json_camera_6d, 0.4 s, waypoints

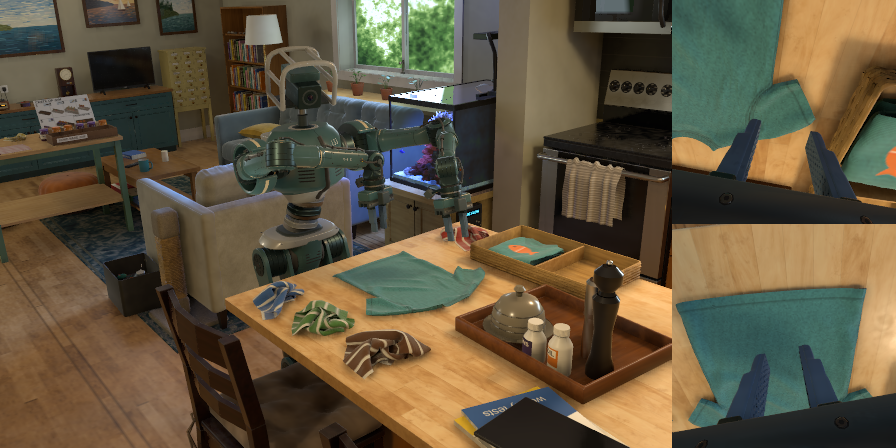R 134 7 2080, 12 96 24, 72 -25 64, 30. L 369 34 2017, 18 98 12, 85 -22 49, 45. Base. Camera 843, -5 -94 -33
{"right": {"position": [0.134, 0.007, 2.080], "rotation": [-0.682, -0.095, 0.725, 0.721, -0.254, 0.644], "gripper": 0.030}, "left": {"position": [0.369, 0.034, 2.017], "rotation": [-0.504, -0.014, 0.864, 0.845, -0.215, 0.490], "gripper": 0.045}, "base": [0.000, 0.000, 0.000]}

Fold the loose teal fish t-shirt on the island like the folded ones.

{"right": {"position": [0.183, 0.013, 2.127], "rotation": [-0.637, -0.087, 0.766, 0.758, -0.250, 0.603], "gripper": 0.030}, "left": {"position": [0.397, 0.062, 2.026], "rotation": [-0.546, 0.012, 0.838, 0.815, -0.223, 0.535], "gripper": 0.038}, "base": [0.000, 0.000, 0.000]}
